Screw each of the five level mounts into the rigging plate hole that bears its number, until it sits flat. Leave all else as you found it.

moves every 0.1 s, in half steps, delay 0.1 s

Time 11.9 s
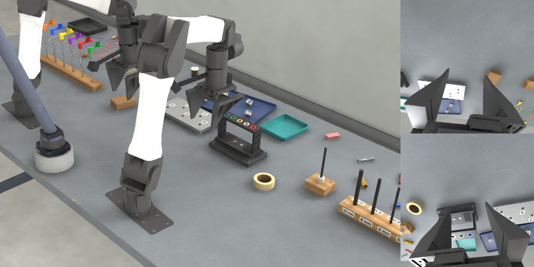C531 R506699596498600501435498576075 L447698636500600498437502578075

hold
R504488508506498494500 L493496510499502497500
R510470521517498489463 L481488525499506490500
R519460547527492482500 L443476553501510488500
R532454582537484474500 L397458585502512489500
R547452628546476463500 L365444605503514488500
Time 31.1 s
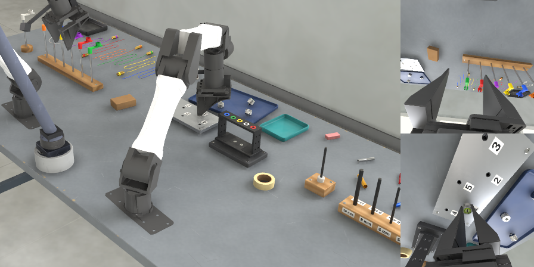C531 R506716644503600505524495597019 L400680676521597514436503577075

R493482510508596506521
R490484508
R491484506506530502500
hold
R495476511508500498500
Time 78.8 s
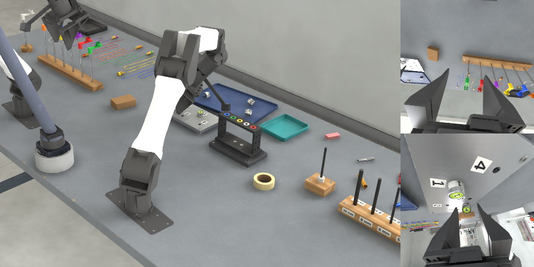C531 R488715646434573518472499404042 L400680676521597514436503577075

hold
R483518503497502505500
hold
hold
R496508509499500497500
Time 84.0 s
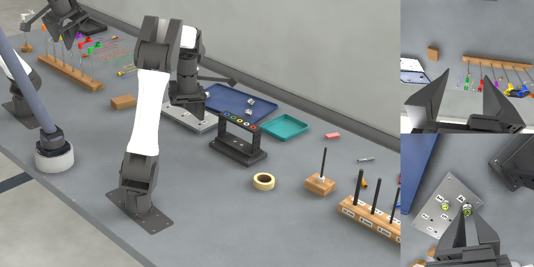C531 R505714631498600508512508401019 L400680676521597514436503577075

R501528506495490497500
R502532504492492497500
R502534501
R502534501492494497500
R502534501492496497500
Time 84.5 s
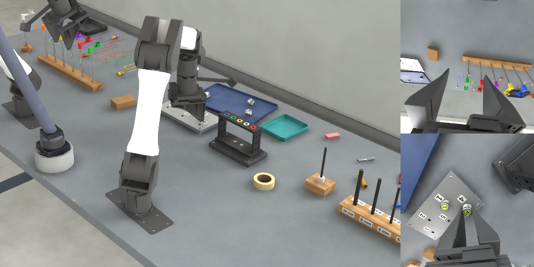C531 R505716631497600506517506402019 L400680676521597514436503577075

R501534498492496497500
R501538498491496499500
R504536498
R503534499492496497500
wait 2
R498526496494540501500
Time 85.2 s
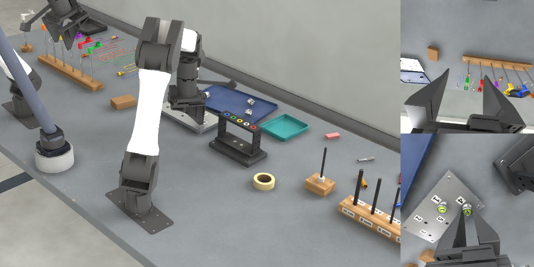C531 R505718631497600504517504402019 L400680676521597514436503577075

R491520492496584507500
R483520486492626509500
R477520480487652513500
R477520480484666513500
R482518481483676515500
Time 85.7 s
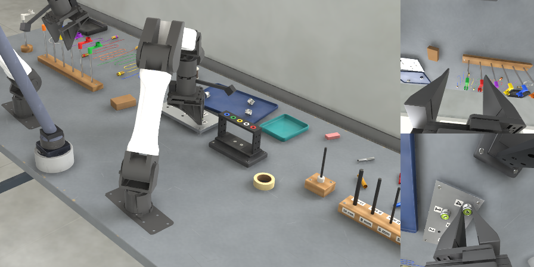C531 R504718630497600505470504405019 L400680676521597514436503577075

R481518485484680513500
R478516490486680514500
R478516497488680514500
R479516503488680514500
R483516508491682513500
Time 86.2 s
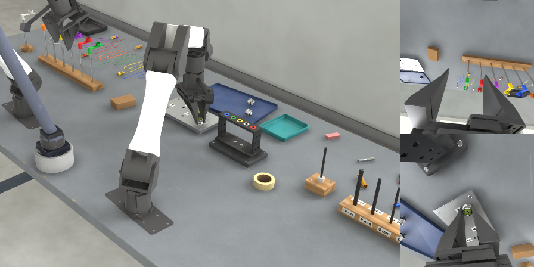C531 R505718630497600506405499470019 L400680676521597514436503577075

R487514513492682512500
R494500520501682510500
R501488527506682509500
R507484529507682507500
R512484529508682506500
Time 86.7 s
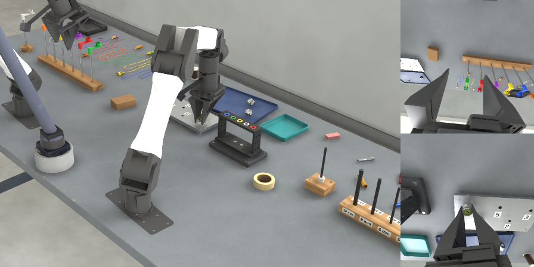C531 R505718631498600506422494563019 L400680676521597514436503577075

R514484529510684507500
R517482528511676505500
R516484520508640503500
R513484509507596500521
R511484505507558497500
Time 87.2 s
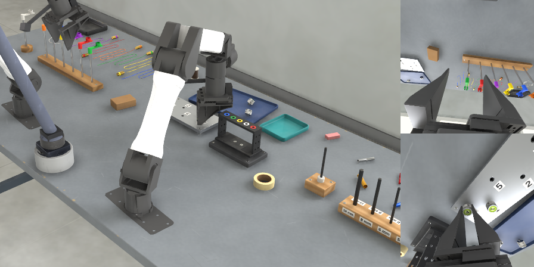C531 R505717631500600506504494600019 L400680676521597514436503577075

hold
hold
R512480508509504494500
R499490494504464498500
R486500481498418503500
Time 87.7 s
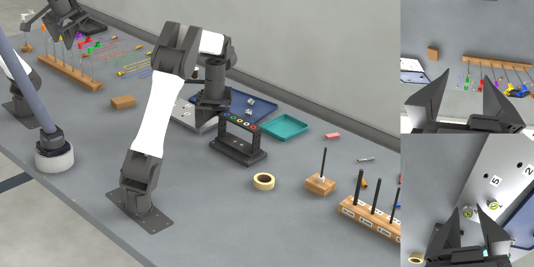C531 R505718631499600505520495598040 L400680676521597514436503577075

R486500481498378503500
R489498488499350504500
R493504493501334503500
R489508491499326502500
R491508492499322502500
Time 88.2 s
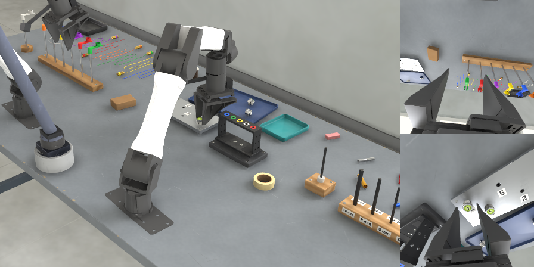C531 R505717631499600507457493590040 L400680676521597514436503577075

R496504495499320497500
R501492496502320494500
R505480496502320489500
R510480507506320484500
R514480519508320481500
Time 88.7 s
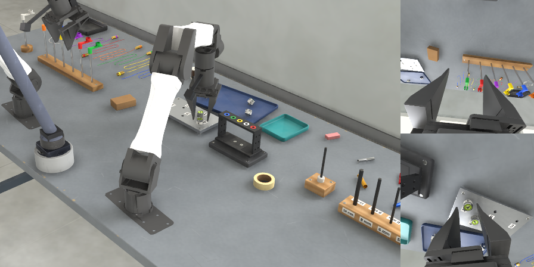C531 R505716632498600506401497514040 L400680676521597514436503577075

R514482522511318481500
R513478523512318479500
R513474528515316481500
R512472532516316479500
R512476532515318481500
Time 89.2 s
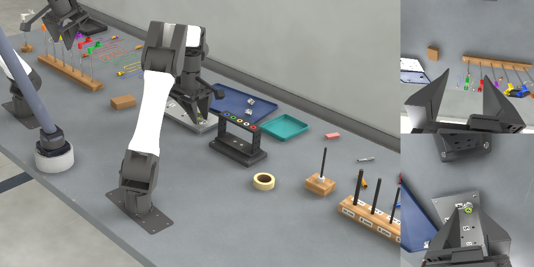C531 R505717631497600504434501425040 L400680676521597514436503577075

R514480529515326481500
R513482516512364486500
R511482505509406489500
R509480504
hold
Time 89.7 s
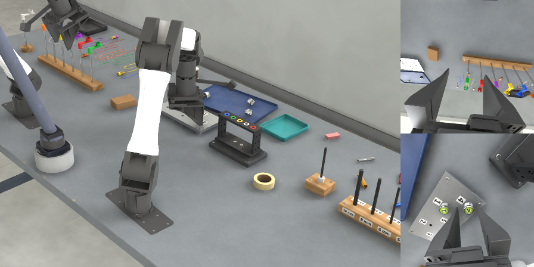C531 R505717631497600504509504400040 L400680676521597514436503577075

hold
R512480508509492494500
R510480507509496494477
R511480505
hold
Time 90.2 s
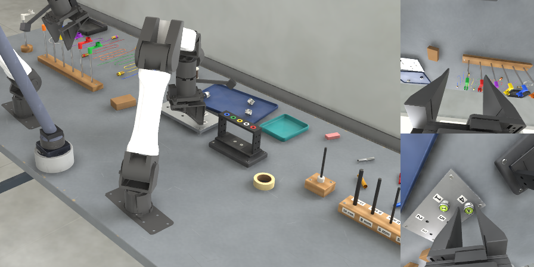C531 R505717631497600504517504402023 L400680676521597514436503577075

R509480511511498495496
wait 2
R507482507509506497500
R499494494502542501500
R491504482491584506500
R483508479489624509500
R482506481485652512500
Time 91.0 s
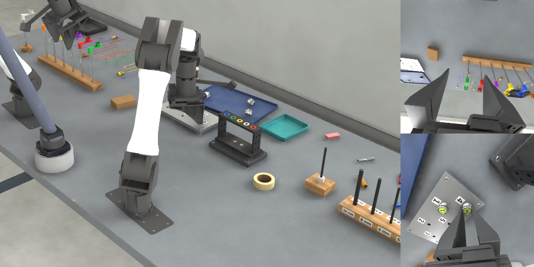C531 R505717630497600504502504400019 L400680676521597514436503577075

R483506482485668512500
R484504484485676512500
R483504489486678510500
R482502495486680510500
R483502501488680511500
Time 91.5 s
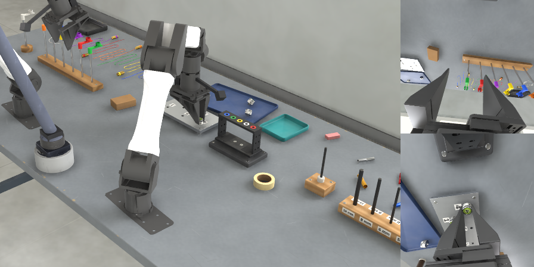C531 R504718630496600504423499436019 L400680676521597514436503577075

R484502506489680512500
R488502511491680511500
R491498518493680510500
R499486526502680508500
R507472533508680506500
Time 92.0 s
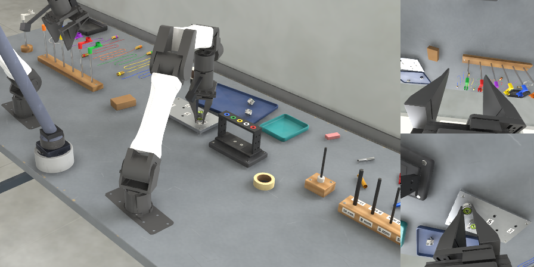C531 R505718631496600505404495529019 L400680676521597514436503577075

R513470535509682504500
R518472534511682502500
R521474533512682501500
R525476531513676499500
R523478520509640497500
